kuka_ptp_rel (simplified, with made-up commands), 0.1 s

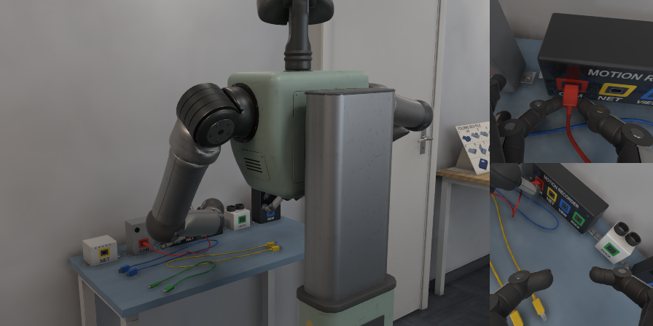R joints 37 82 -79 124 2 -20 132, 515 -266 936, 72 39 -57, 65 -66 37, 36, tips 0 -28 129, 23 103 129, 0 26 131, -23 99 132. L joints 33 7 -73 72 37 -57 132, 668 -14 827, 81 6 -58, 5 -100 -2, 15, tips 0 16 143, 23 -77 145, 0 -17 147, -23 -78 145. Torso joints 799. Base. Camera -817 795 1423, 79 -58 -20, -59 -80 -1

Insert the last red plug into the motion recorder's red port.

R: PTP_REL {A1 0.07, A2 0.06, A3 0.05, A4 0.10, A5 -0.12, A6 -0.05, A7 0.09}
R: GRIP(36.4)
L: PTP_REL {A1 0.51, A2 1.95, A3 -1.92, A4 4.28, A5 2.43, A6 -2.53, A7 -1.51}
L: GRIP(24.2)
L: SET_thumb({thumb_x 0.0, thumb_y 5.1, thumb_z 0.3})
L: SET_index({index_x 0.0, index_y -6.0, index_z -3.0})
L: SET_middle({middle_x 0.0, middle_y -4.8, middle_z -0.2})
L: SET_ring({ring_x 0.0, ring_y -6.2, ring_z -3.1})
